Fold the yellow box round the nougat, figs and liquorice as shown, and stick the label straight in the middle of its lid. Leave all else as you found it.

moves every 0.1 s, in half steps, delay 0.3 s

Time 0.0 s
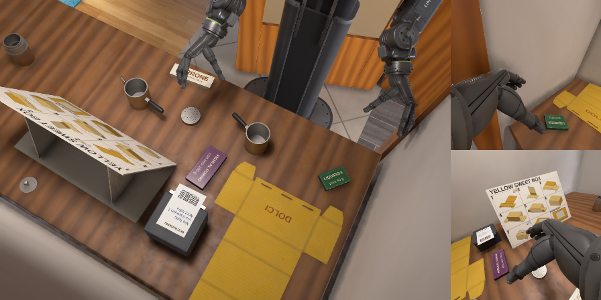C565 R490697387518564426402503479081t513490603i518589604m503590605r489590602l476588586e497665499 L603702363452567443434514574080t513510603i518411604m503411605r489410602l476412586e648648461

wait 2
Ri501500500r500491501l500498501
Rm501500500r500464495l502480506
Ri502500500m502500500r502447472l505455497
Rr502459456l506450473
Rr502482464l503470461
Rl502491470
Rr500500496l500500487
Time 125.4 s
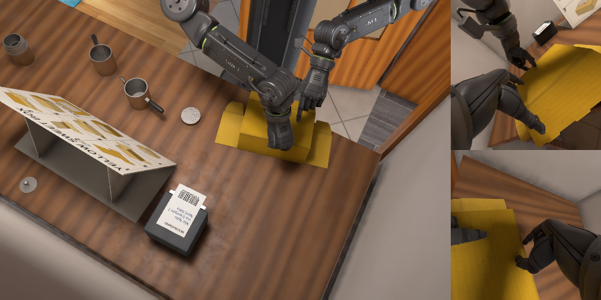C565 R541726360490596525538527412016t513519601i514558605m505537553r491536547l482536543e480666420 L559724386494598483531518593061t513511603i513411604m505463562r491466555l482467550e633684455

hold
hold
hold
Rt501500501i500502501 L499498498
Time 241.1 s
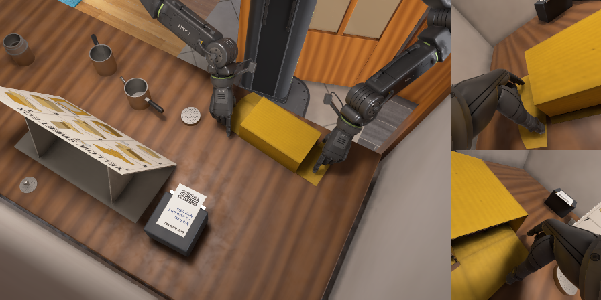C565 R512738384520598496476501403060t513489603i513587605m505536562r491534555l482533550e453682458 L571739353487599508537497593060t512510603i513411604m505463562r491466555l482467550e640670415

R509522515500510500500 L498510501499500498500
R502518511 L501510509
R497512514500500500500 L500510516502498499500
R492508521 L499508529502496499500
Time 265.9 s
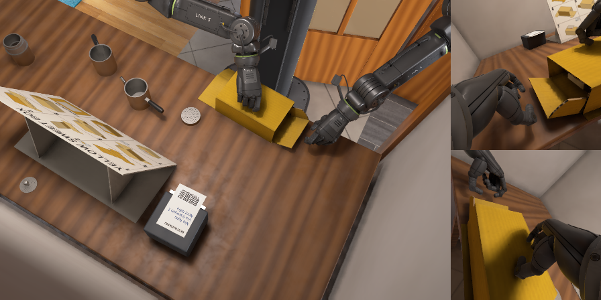C565 R524726389502599489515488402021t513515590i514560591m505536563r492534556l483533550e453680453 L565739369457590512550512586016t514481591i514440592m506464562r491466555l482467550e648665420

Rt503494501
Rt503495500
hold
hold
hold
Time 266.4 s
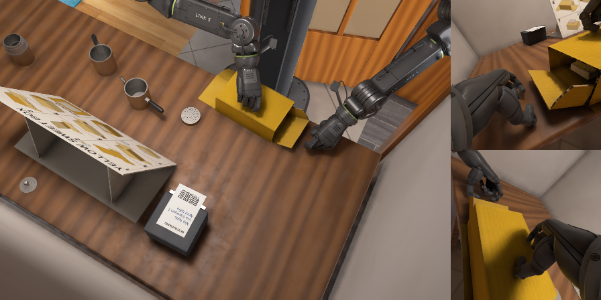C565 R524726389502599489515488402021t513515590i514560591m505536563r492534556l483533550e453680453 L565742369458590512550512586016t514481591i514440592m506464562r491466555l482467550e647666420

Rt503494501
Rt503495500
Rt503494501
hold
Rt503495500
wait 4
Rt503494501
Rt503495500
Rt503494501
hold
hold
Rt503495500
hold
L492494507
L480486514
L470476520
L466468525
Rt503494501 L464464526
Rt503495500 L464466526e496512516
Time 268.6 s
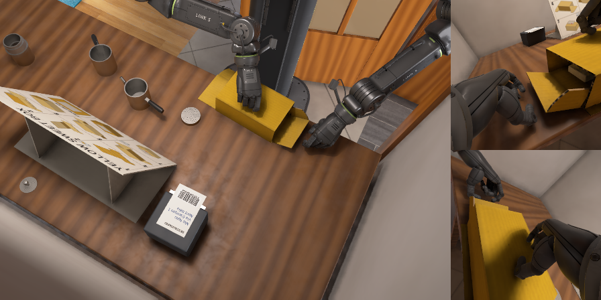C565 R524726389502599489515488402021t513515590i514560591m505536563r492534556l483533550e453680453 L563740371458590512550512586016t514481591i514440592m506464562r491466555l482467550e647667422

Rt503494501 L462470525t501500500e492514514
Rt503495500 L460478526
L462484525t501500500
L466490525
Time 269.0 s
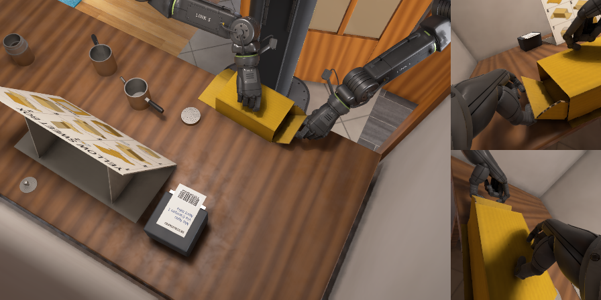C565 R524726389502599489515488402021t513515590i514560591m505536563r492534556l483533550e453680453 L557734375458590512550512586016t513481591i514440592m506464562r491466555l482467550e646670425

Rt503494501 L469494523
L472496519t502500500
Rt503495500 L482496513
L500494500t503501501
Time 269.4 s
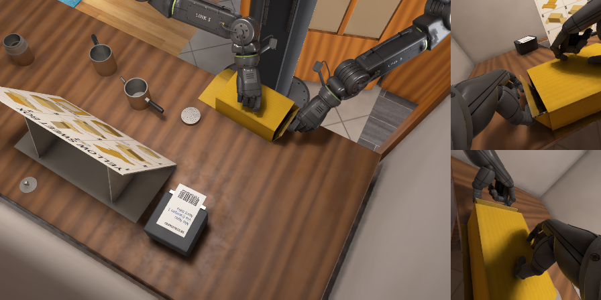C565 R524726389502599489515488402021t513515590i514560591m505536563r492534556l483533550e453680453 L551732378458590512550512586016t512481590i514440592m506464562r491466555l482467550e644673428

L515490491
L524486486
L522488487t500500499
Rt503494501 L514492492t499500500
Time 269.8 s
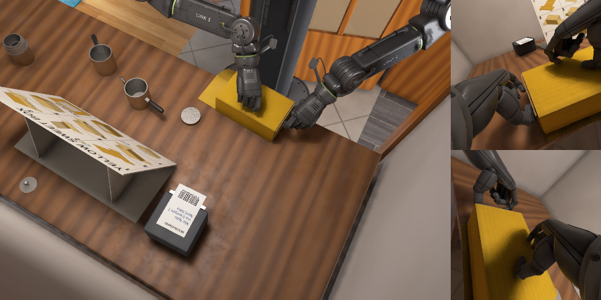C565 R524726389502599489515488402021t513515590i514560591m505536563r492534556l483533550e453680453 L550731379458590512550512586017t515481591i514440592m506464562r491466555l482467550e644673428

Rt503495500
Rt503494501
Rt503495500
hold
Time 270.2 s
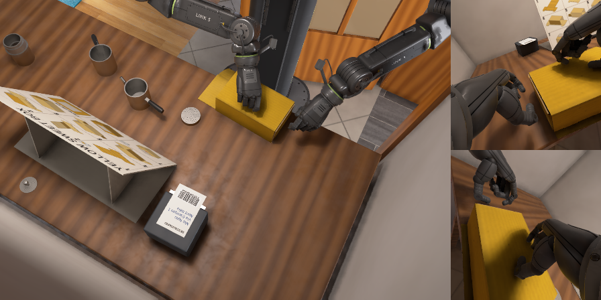C565 R524726389502599489515488402021t513515590i514560591m505536563r492534556l483533550e453680453 L553729377458590512550512586017t514481591i514440592m506464562r491466555l482467550e646671426

Rt503494501
Rt503495500
hold
hold
Rt503494501
Rt503495500
Rt503494501
hold
Rt503495500
hold
hold
hold
hold
Rt503494501
Rt503495500
Rt503494501
Rt503495500
hold
Rt503494501
Rt503495500
hold
Rt503494501
Rt503495500
hold
Rt503494501
Rt503495500
hold
Rt503494501
Rt503495500
hold
Rt503494501
Rt503495500
hold
Rt503494501
Rt503495500
hold
Rt503494501
Rt503495500
hold
Rt503494501
Rt503495500
hold
hold
hold
hold
Rt503494501
Rt503495500
Rt503494501
Rt503495500
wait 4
Rt503494501
Rt503495500
Rt503494501
Rt503495500
hold
Rt503494501
R499508505t503495500 L501496502497502499500
R496494509497502499500t503494501 L501484502491510496500
R491478517497504499500t503495500 L498468501485520490500
R480468533496510500500t503496500 L495458503481526488500
R468468547493518500500t500504500 L491456505480528486500
R456476566491524501500t499507500 L487462505480530486500
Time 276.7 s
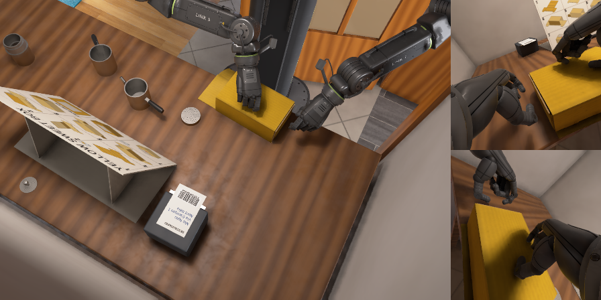C565 R524726390502599489514488402024t515512591i514560591m505536563r492534556l483533550e452680454 L553728377459591511552514584017t514481591i514440592m506464562r491466555l482467550e647669425

R447484578488528500500t498507500 L479472508483532487500
R445490587488532500500t498505500e483512608 L471482510483532487500
R446496588487532501500e496516626 L465490512485534486500
R455508588486532504500e514518636 L461494512486534485500
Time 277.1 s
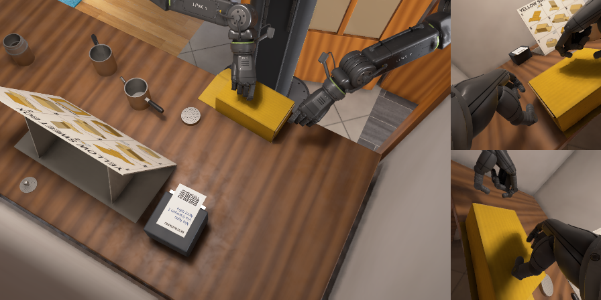C565 R518721398500599484504484401020t515515591i514560591m505536563r492534556l483533550e448681463 L552721377468595506567518572017t514481591i514440592m506464562r491466555l482467550e648664419

R467522585483532506500e527516635 L461494512486534485500
R482536583480530505500e546514631 L461494512486532485500
R494550580476528507500e561512625 L459496513486532485500
R504560572473526509500e572510613 L453500519487528487500
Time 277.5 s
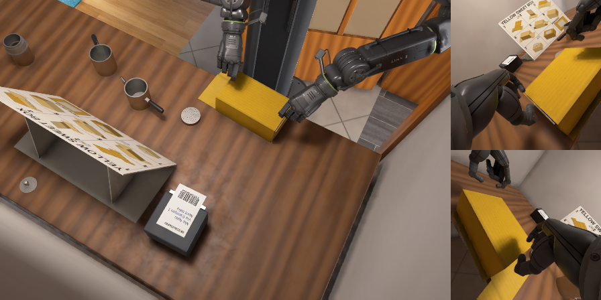C565 R510720412497597477486477404017t514519591i514560591m505536563r492534556l483533550e449683485 L546720379477597503581518555017t514481591i514440592m506464562r491466555l482467550e644665412

R510568564471524510500e581508596 L448504526489524490500
R514570550473520509500e583508576 L441510533493518492500
R513572537476514510500e582510558 L437514538495512496500
R507570519479510508500e571510537 L441522538
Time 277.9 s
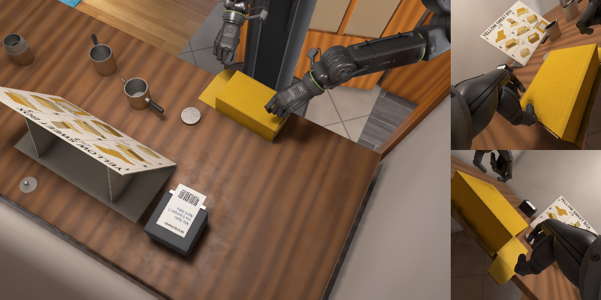C565 R508729424488593465471463412017t514519591i514560591m505536563r492534556l483533550e459685505 L539720381486599498591514538017t514481591i514440592m506464562r491466555l482467550e637668407

R501562509484506508500e558510519 L452526533
R500542504489502504500e535506507 L471520522
L487512513
hold
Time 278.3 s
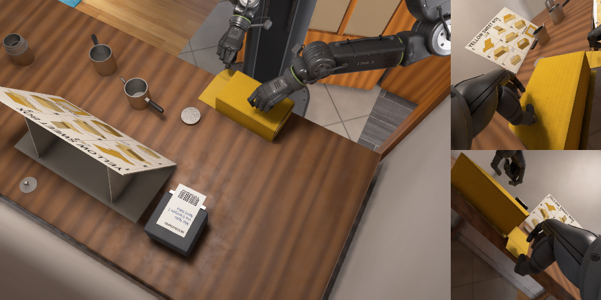C565 R509741429480586453466449421017t514519591i514560591m505536563r492534556l483533550e472687513 L529723387488599496594512531017t514481591i514440592m506464562r491466555l482467550e628675407

hold
hold
R498500501 L500498500
hold
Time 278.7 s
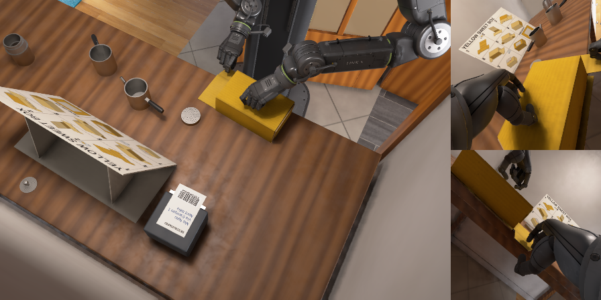C565 R509745429479584450467446423017t514519591i514560591m505536563r492534556l483533550e474687513 L526725389488599496594512531017t514481591i514440592m506464562r491466555l482467550e627677408

hold
R498502501
hold
hold
R498500501
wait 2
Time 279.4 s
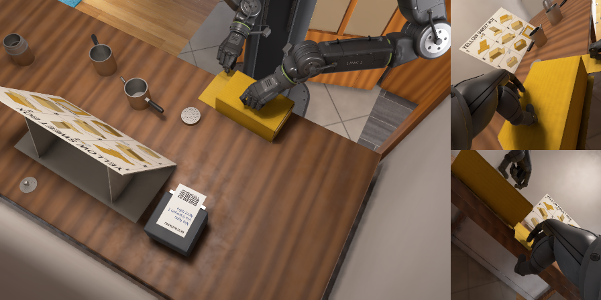C565 R509745429479584450467446423017t514519591i514560591m505536563r492534556l483533550e474687513 L526725388488599496594512531017t514481591i514440592m506464562r491466555l482467550e627677408

R491498489 L499506503
R485498479 L499512503
R481494472 L499516503
R482490474502500499500 L501514502
R484484477 L501512502
R486480480504500500500
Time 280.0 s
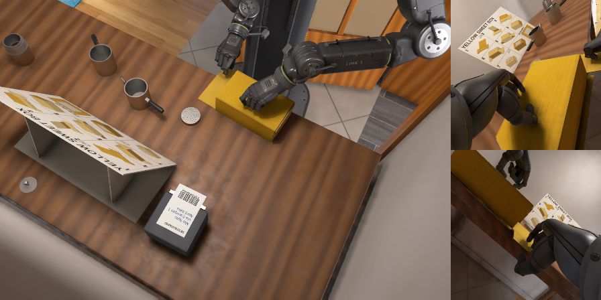C565 R507745426479584450467446423017t514519591i514560591m505536563r492534556l483533550e473688512 L526726389488599496594512531017t514481590i514440592m506464562r491466555l482467550e626677409

R486476480506502499500
R487476482507502496500
R490482487505500497500t500501499
R496488493 Lt500502503
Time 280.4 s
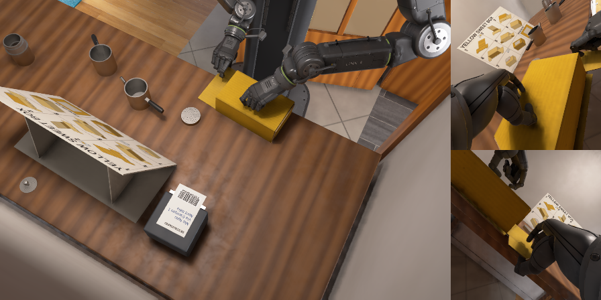C565 R504742423479585452466448422017t514518591i514560591m505536563r492534556l483533550e471687511 L526727389489599496594512531015t514480589i514440592m506464562r491466555l482467550e626677409

R498494497
Rt501503499 Lt501502503
Lt501503503
hold
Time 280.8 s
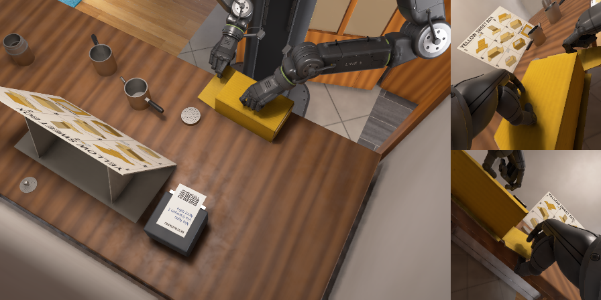C565 R503739421480587454466450421018t514518591i514560591m505536563r492534556l483533550e470687511 L526727389489599496594512531015t513480589i514440592m506464562r491466555l482467550e626678409

Rt500503499 Lt501503504
R497500499507502496500t499501500i500495501
R491502496520502490500t499500500 Lt501504504
R485504495533504485500i501495500 Lt502504504
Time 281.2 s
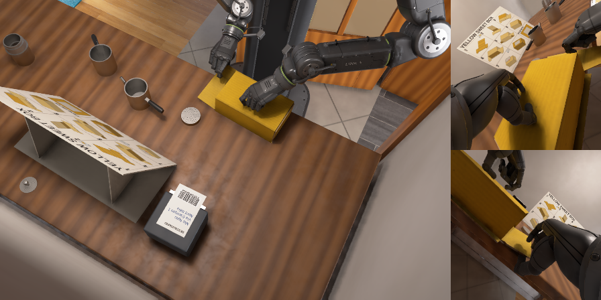C565 R503739421480587454466450421017t514518590i514560591m505536563r492534556l483533550e470687511 L526726389489599496594512531015t513480589i514440592m506464562r491466555l482467550e626678409

R483504491541504483500i501494500
R485502490544504480500i501494500 Lt502505503
R487502489543506479500i501495500e486508469
R488500488543506479500i501494500 Lt502505503
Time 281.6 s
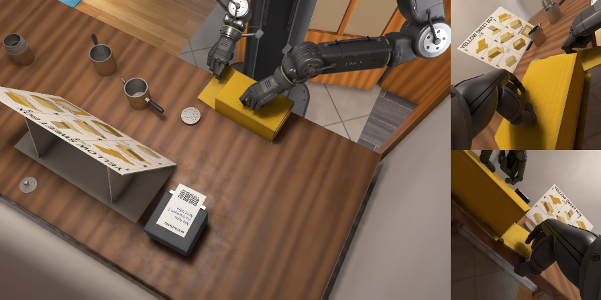C565 R501741421485594469461466415015t514517591i515554592m505536563r492534556l483533550e469687510 L526726389489599496594512531015t514480590i514440592m506464562r491466555l482467550e626677408

R490502487543508479500i500495500e506514466
R494500490537506480500t500501499i500495499e521516476 Lt502506504
R496498493525504487500t500503499i500499499e521512488
Rt501506498i501497498m500500498r500500499l500500499 Lt502507503
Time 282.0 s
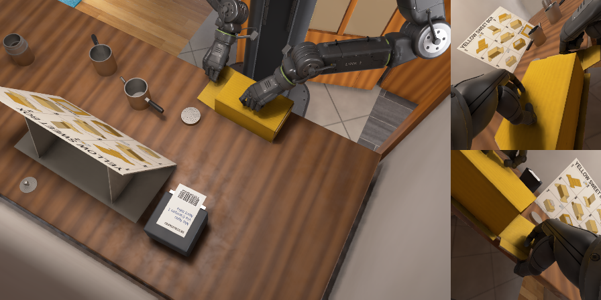C565 R500741420497600494455493411012t514517591i516546592m505536563r492534556l483533550e468689505 L526726389489599496594512531015t514480590i514440592m506464562r491466555l482467550e626677408

Rt501510497i501495497m500500497r500500497l500500498
R499500498500500500500i501494497
Rt501509497i501494497m500500497r500500498l500500498
Rt501508497i501494498m500500497r500500498l501500498 Lt503507504
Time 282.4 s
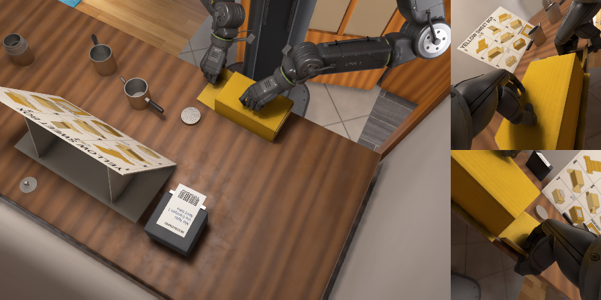C565 R499741420502600505454505412005t514522591i517542590m505536561r492534554l482533549e471690504 L526726388489599496594512531015t513480590i514440592m506464562r491466555l482467550e626677408

Rt501508497i501495498r500500498
Rt501509496i501494497m500500497r500500498l500500498
R500500500500500500500r500500498l500500498 L500500500500500500500
Rt501510496i501494496m500500497r500500498
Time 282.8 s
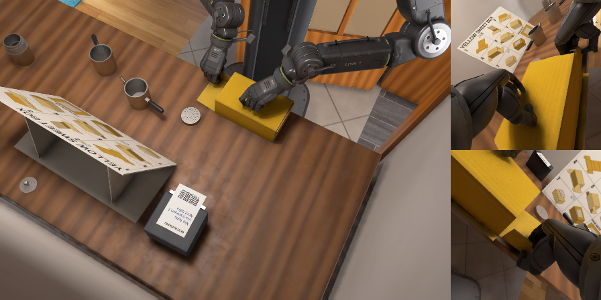C565 R499741420502600505454505411000t514526590i517538589m505536557r492534552l483533547e471690504 L526726388489599496594512531016t513480590i514440592m506464562r491466555l482467550e626677408

Rr500500498l500501498 Lt503507503
hold
Rm500501499r500501498 Lt502505501
hold
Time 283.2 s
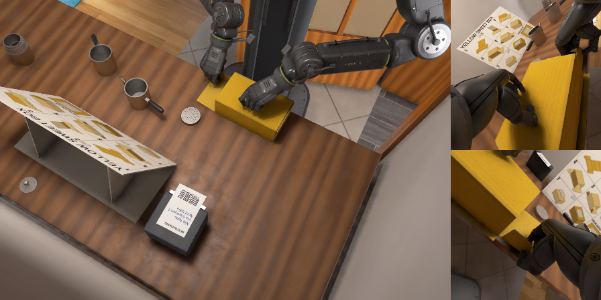C565 R499741420503600505454505411000t514527591i517538589m505536554r492534549l482534544e470690504 L526726388489599496594512531018t515482592i514440592m506464562r491466555l482467550e626677408

R503498501e511502503 Lt501504500
R504498500e517504506 Lt501503500
hold
Rr499501500l500501499 Lt500501500
hold
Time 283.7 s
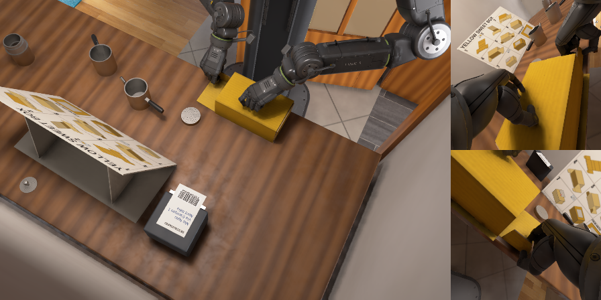C565 R499741420503600505454505411000t514527591i517538589m505537553r492535547l482534543e472690504 L526726388489599496594512531019t515484591i514440592m506464562r491466555l482467550e626677408

Lt500499499
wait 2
L501504502
L501508502
R501498497502500496500 L501510502
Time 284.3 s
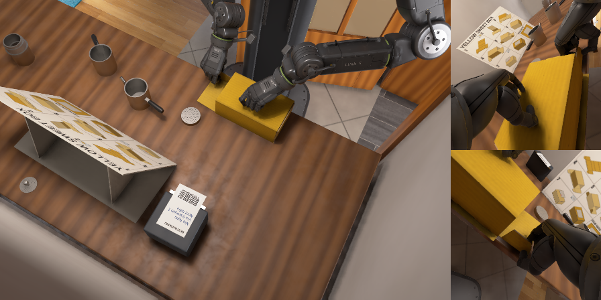C565 R500741419502600505454505411000t514527591i517538589m505537553r491535547l482535542e473690505 L526726388489599496594512531018t514483590i514440592m506464562r491466555l482467550e626678408

R500496496505500490500
R498494492507498484500 Lt500500501
R497492488507498480500
R497492488506498483500
hold
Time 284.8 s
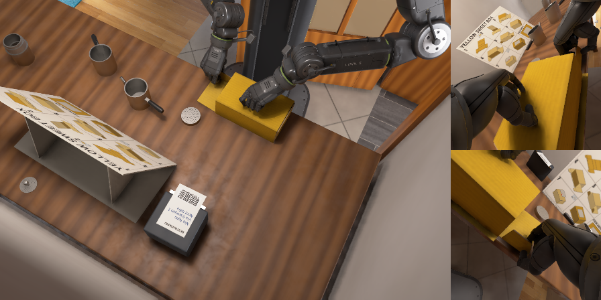C565 R500741419506600506454508412000t514527591i517538589m505537553r491535547l482535542e472690504 L526727389489599496594512531018t513482589i514440592m506464562r491466555l482467550e626678408

Lt502501502
hold
hold
R504492495495500491500 Lt503501502
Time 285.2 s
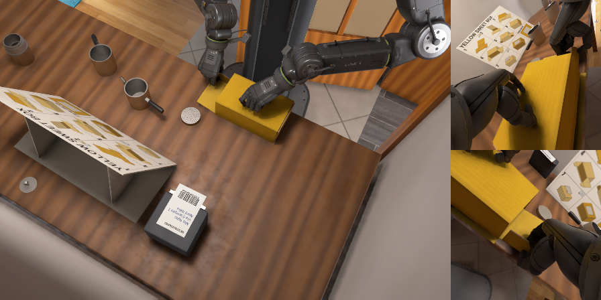C565 R500740418514599510456515411000t514527591i517538590m505537553r491535547l482535542e470690503 L526727388489599496594512531017t513482588i514440592m506464562r491466555l482467550e626678408

R508484493487500482500
R511480491480500475500
R515480491477500474500
R517480490475502473500
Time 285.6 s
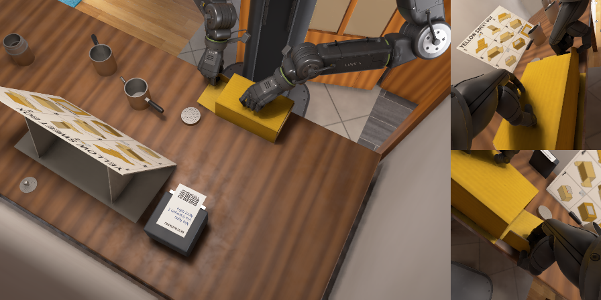C565 R500740418517598508456515411000t514527591i517538590m505537553r491535547l482535542e469690503 L526727388489599496594512531017t513481589i514440592m506464562r491466555l482467550e626678408

R518482491475504473500 Lt504502501
R520484490476504475500
R520488490476504475500t503509496i502493495r500501499
R523490491476504475500 Lt504501502
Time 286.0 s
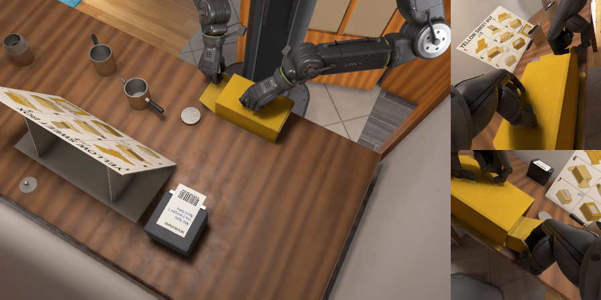C565 R503736416532595495458510410000t514527591i517538590m505537553r491535547l482535542e467687508 L526727388489599496594512531016t513481589i514440592m506464562r491466555l482467550e626678408

R523492491479504477500
R517494494485502483500
R511498496492502491500
hold
